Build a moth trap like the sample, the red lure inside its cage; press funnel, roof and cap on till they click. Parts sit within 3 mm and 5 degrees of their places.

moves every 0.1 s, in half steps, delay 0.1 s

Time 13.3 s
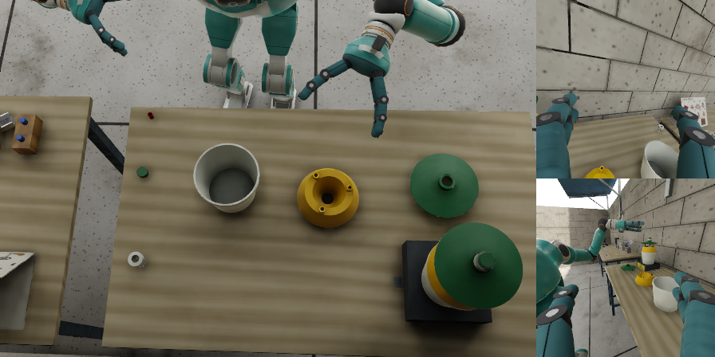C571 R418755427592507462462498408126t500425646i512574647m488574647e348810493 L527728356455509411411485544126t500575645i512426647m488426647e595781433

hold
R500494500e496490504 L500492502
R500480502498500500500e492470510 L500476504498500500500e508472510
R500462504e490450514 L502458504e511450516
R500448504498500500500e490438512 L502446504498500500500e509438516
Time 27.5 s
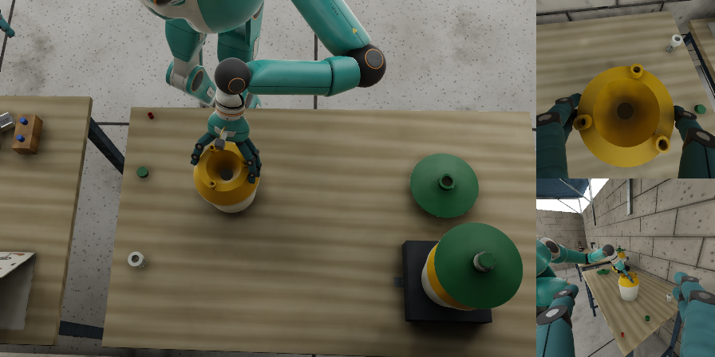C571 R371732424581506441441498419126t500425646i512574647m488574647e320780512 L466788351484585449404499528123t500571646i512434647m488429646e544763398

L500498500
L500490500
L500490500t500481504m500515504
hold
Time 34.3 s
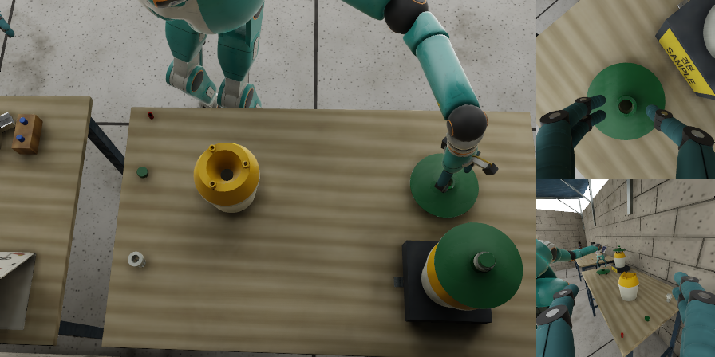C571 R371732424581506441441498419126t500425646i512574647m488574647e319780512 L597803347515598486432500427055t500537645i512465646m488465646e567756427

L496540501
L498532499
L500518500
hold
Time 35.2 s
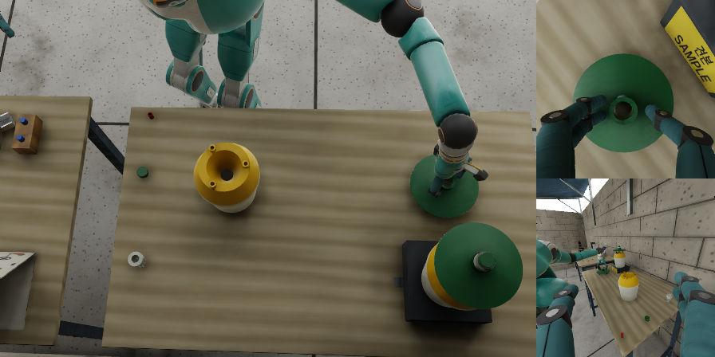C571 R371732424581506441441498419126t500425646i512574647m488574647e319780512 L596812347515598486432500427049t500534645i512468646m488467646e566760427

Lt500498500i500502500m500502500
Lt500492498i500505499m500506499
Lt500485495i500510497m500511497
Lt500478492i500517495m500517495
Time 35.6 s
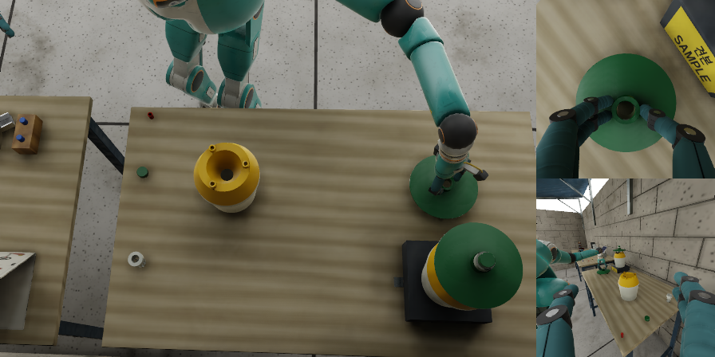C571 R371732424581506441441498419126t500425646i512574647m488574647e319780512 L596812347515598486432500427034t500526645i512476646m488474646e566760427

Lm500515496
L499492502t500481493i500516495m500515496
L497474501
L492446497500504500500e505482498
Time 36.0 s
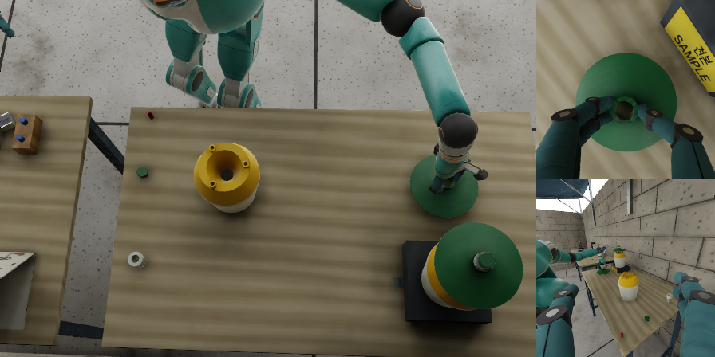C571 R371732424581507441441498419126t500425646i512574647m488574647e319780512 L595810347515598486432500427029t500523644i512477646m488477646e567759428

L483418494500510500500e508470496
L469404493500518500500e510464495
L454404492500524500500
L439412491500530500500
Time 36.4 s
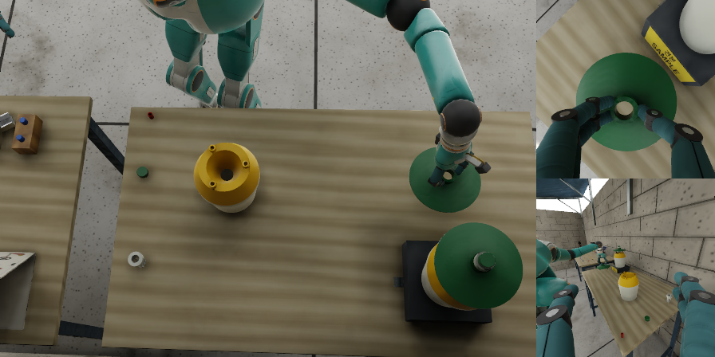C571 R371732424581507441441498419126t500425646i512574647m488574647e319780512 L590794346514598484425500434028t500523644i512477646m488477646e568754427

L427420491500534500500e506462494
L418432492502534501500e508450496
L413442494501536503500e509442499
L408452495499538502500e504456495
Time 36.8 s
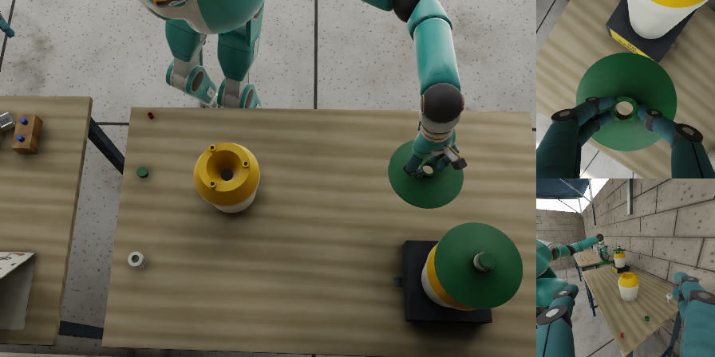C571 R371732424581506441441498419126t500425646i512574647m488574647e319780512 L574777344510598482411501454028t500523644i512477646m488477646e570745426

L406462496499538502500
L405468498501538503500
L407472499502538501500
L408476501500538500500
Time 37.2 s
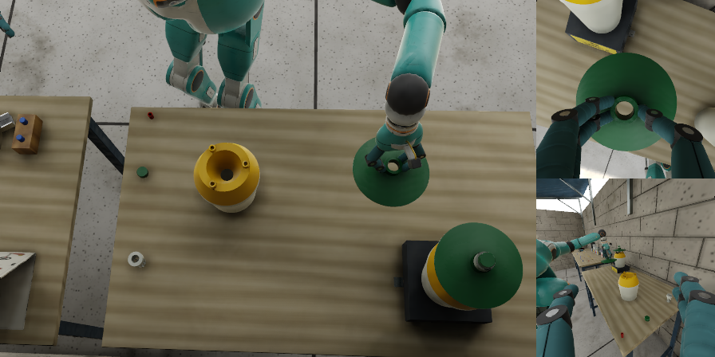C571 R371732424581507441441498419126t500425646i512574647m488574647e319780512 L554769344504598480402500481028t500523644i512477646m488477646e570738424

L409480504499538502500
L408484503499538502500
L408484503499538502500
L407486505501538503500
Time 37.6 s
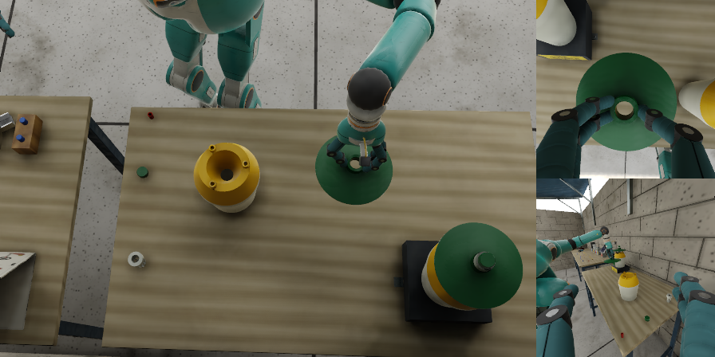C571 R371732424581507441441498419126t500425646i512574647m488574647e319780512 L533766344499598479400501509028t500523644i512477646m488477646e568734420

L404488506501538503500
L402490505500538500500e480464467
L400490507500538500500e477460464
L406492509499534502500
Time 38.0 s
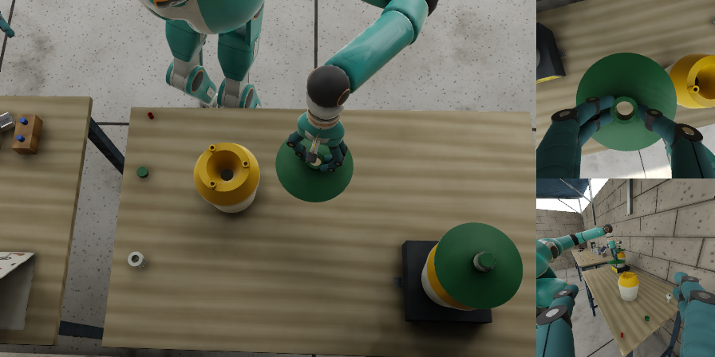C571 R371732424581507441441498419126t500425646i512574647m488574647e319780512 L513764346493598481407501537028t500523644i512477646m488477646e564725413

L417490506499530504500
Re502504501 L425504507501526503500e471516456
L417500506500528500500
L402498507500530500500
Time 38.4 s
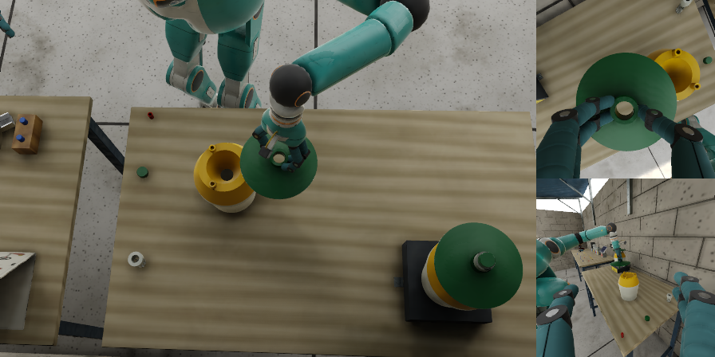C571 R371732424581506441441498419126t500425646i512574647m488574647e320780512 L495762347488598483417500556028t500523644i512477646m488477646e558722405

L392500510499532502500
L392500512499530502500
L411500511500522500500
L436498507500514500500e456500467
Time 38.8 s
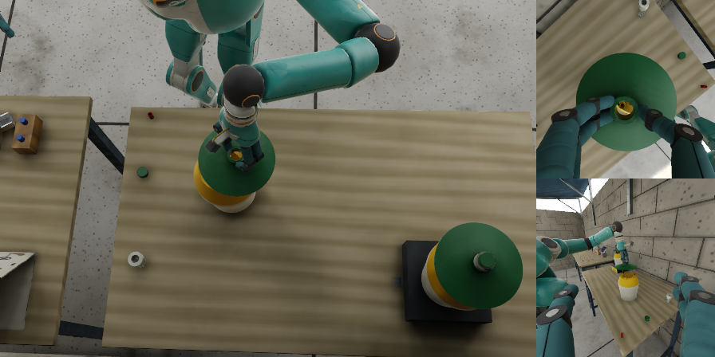C571 R371732424581507441441498419126t500425646i512574647m488574647e319780512 L472763350485598486432500573028t500523644i512477646m488477646e545733390

L464500504499508502500e481486487
L487498502
L497502501
L500500500500500500500
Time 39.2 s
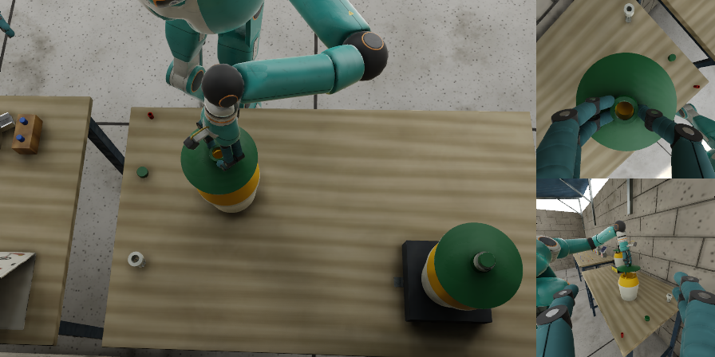C571 R371732424581507441441498419126t500425646i512574647m488574647e320780512 L466763350484598486436500577028t500523644i512477646m488477646e539732386

hold
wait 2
L503502499501498498500
L503506499499494497500
L503510499498494495500
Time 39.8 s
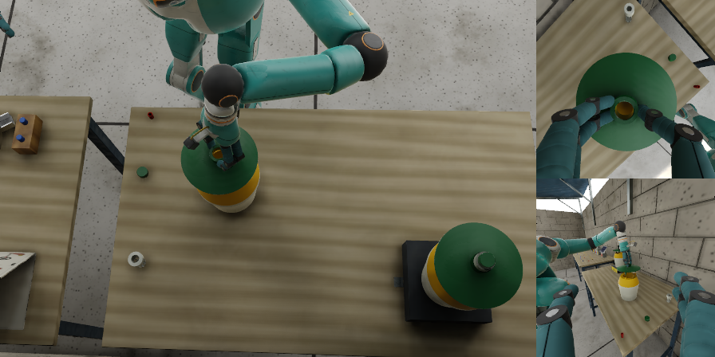C571 R371732424581506441441498419126t500425646i512574647m488574647e320780512 L466763350485598487435500576028t500523644i512477646m488477646e539733386

L503510499498494495500
L503510499
L502512501
L500514500
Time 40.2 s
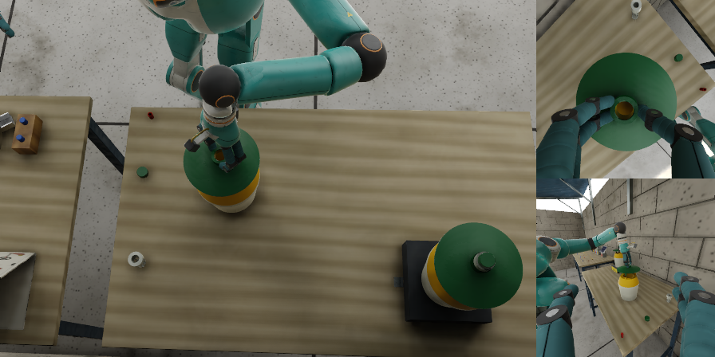C571 R371732424581506441441498419126t500425646i512574647m488574647e320780512 L466765350488598485432503574028t500523644i512477646m488477646e538733386

L500512500
hold
hold
hold
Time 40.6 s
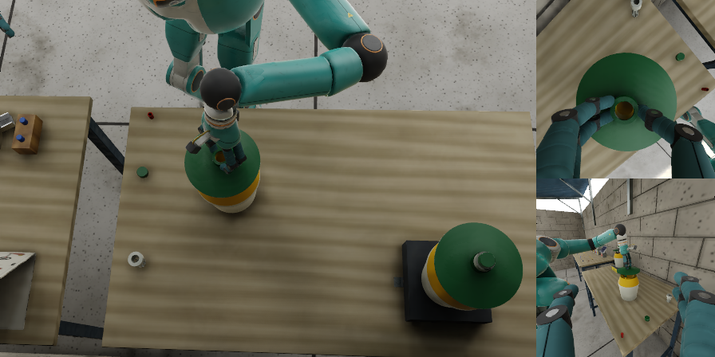C571 R371732424581506441441498419126t500425646i512574647m488574647e320780512 L466767350488598485432503574028t500523644i512477646m488477646e539734386

L500510500
L500522500
L500528500
L502536501
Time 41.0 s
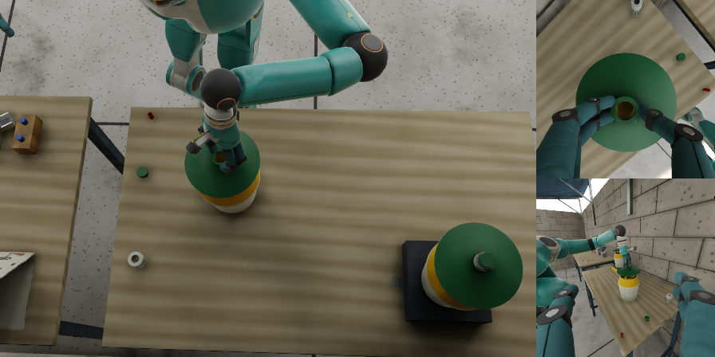C571 R371732424581506441441497419126t500425646i512574647m488574647e320780512 L466768350488598484432504574028t500523644i512478646m488478645e539734386

L503536499
L503536499
hold
hold
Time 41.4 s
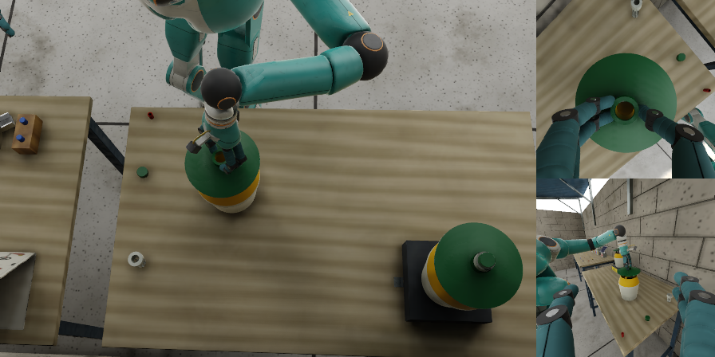C571 R370732424581506441441498419126t500425646i512574647m488574647e320780512 L466769350487598483432504574029t500523644i512478646m488477644e539735386

L503524499
L503514499
L503502499
L503494499
L501492498
